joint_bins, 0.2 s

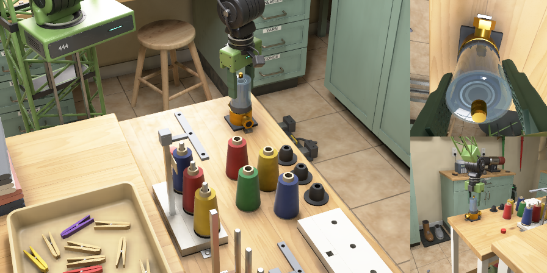R joints -8 41 98 0 41 1, 881 110 100, 0 0 -100, 11 -99 0, 54. Torso joints 611. Base. Camera 1866 -764 930, -64 49 -60, 63 78 -4

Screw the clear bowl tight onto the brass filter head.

128 128 128 128 128 191 109 128 128 128 128
